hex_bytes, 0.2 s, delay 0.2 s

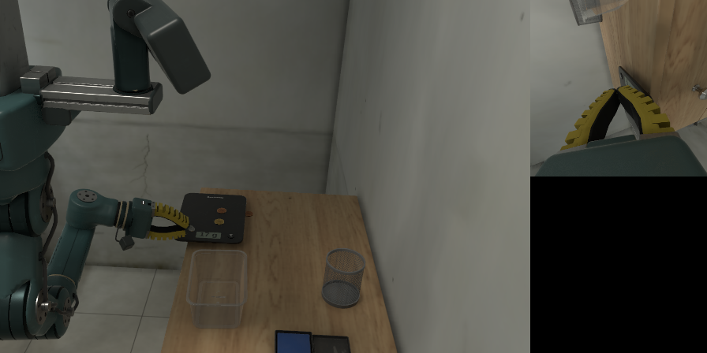R -148 718 1024, 95 28 15, -26 96 -12, 0. Base. Camera 775, 3 49 87, 100 -5 0

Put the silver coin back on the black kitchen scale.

6F57C287C69D717785FFF800800800
